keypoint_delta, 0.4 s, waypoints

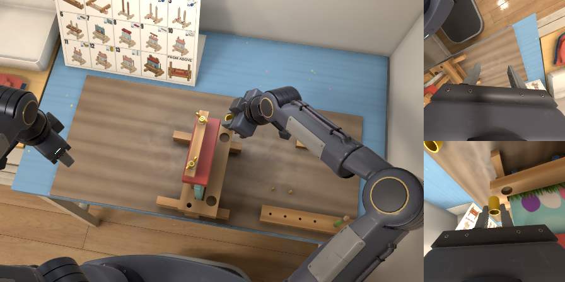R 35 998 432, -46 86 22, -43 0 -90, 25. L -344 857 296, 0 100 -1, -77 0 64, 60. Base. Camera 1166, -1 94 35, 100 1 0

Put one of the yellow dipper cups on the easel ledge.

R488494470487500477508500521 L500500500500500501500500501 B500500500
